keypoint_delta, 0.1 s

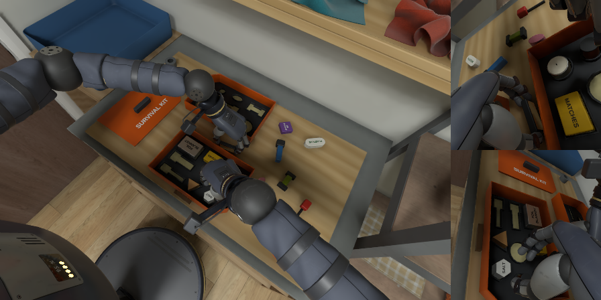R -7 554 173, -3 100 -2, -47 0 88, 33, tips 15 22 125, 24 70 126, 7 70 125, -10 42 62, -22 41 56. L 34 602 328, -7 100 2, -93 -7 36, 48, tips 15 -16 125, 24 -79 126, 7 -78 125, -9 -40 64, -21 -40 58. Base. Camera 642, 4 89 46, 100 -4 0

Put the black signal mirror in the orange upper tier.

R539487510505500507498500492t500501500i500500500m500500500r500500501l500500502 L500483499515500495487498506t501494500i499505499m500502500r500500498l500500498 B500500500
